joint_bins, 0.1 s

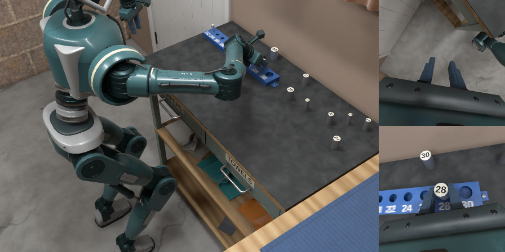R joints 85 38 -99 90 -135 51 -115, 643 -167 855, 70 8 -71, 12 -99 0, 27. L joints 93 83 -98 129 83 -82 -14, 350 335 865, 10 0 -100, -86 -51 -8, 30. Torso joints 318. Base. Camera -279 -1203 1884, 34 62 -71, 84 -54 -6

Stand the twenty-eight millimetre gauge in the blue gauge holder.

127 128 128 128 127 128 129 1 128 128 128 128 128 128 128 70 128 128 128 128
